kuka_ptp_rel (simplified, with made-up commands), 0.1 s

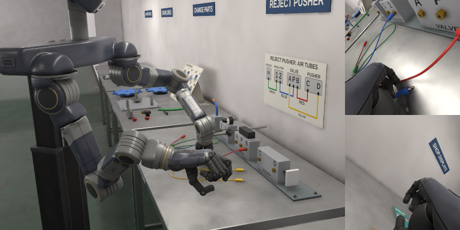R joints -7 26 37 104 33 -68 -53, 590 -281 228, 61 0 -79, 75 31 59, 14, tips 17 26 106, 17 67 107, 6 44 75, -10 40 66, -22 39 59. L joints 65 73 -123 95 49 -93 154, 354 407 -5, 0 0 -100, 32 -95 0, 0, tips 17 -37 105, 19 -58 107, 7 -43 68, -9 -40 60, -21 -39 55. Torso joints 652. Base. Camera 802 -1098 631, -36 90 -25, 93 36 -4

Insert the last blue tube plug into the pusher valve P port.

L: PTP_REL {A1 0.00, A2 0.10, A3 0.13, A4 0.05, A5 0.09, A6 -0.09, A7 -0.08}
L: GRIP(0.3)
L: SET_middle({middle_x 0.0, middle_y 0.0, middle_z -1.5})
L: SET_ring({ring_x 0.0, ring_y -0.5, ring_z -1.3})
